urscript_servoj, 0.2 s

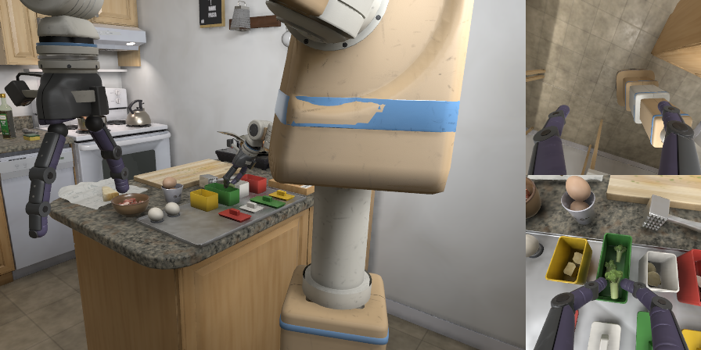R joints 16 3 60 85 -27 -68 75, 399 -571 987, 51 -18 -84, -34 -94 0, 19, tips 0 -17 146, 0 18 146. L joints 114 48 -102 133 -84 16 -95, 294 285 1222, 0 0 -100, 0 -100 0, 126, tips 0 75 146, 0 -74 147. Torso joints 742. Base. Camera -10 661 1376, 22 -94 -27, -97 -23 1
servoj([0.2742, 0.0503, 1.0407, 1.4891, -0.4636, -1.1938, 1.3096]) # right
rq_move(217) # right
set_thumb([0.000, -0.017, 0.146]) # right
set_index([0.000, 0.018, 0.146]) # right
servoj([1.9903, 0.8321, -1.7720, 2.3234, -1.4599, 0.2798, -1.6622]) # left
rq_move(0) # left
set_thumb([0.000, 0.075, 0.146]) # left
set_index([0.000, -0.074, 0.147]) # left
set_torso([0.742])
set_base([0.000, 0.000, 0.0000])

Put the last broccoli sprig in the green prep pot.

servoj([0.2717, 0.0496, 1.0356, 1.4921, -0.4586, -1.1937, 1.3115]) # right
rq_move(247) # right
set_thumb([0.000, -0.014, 0.144]) # right
set_index([0.000, 0.013, 0.145]) # right
set_base([0.000, 0.000, -0.0001])
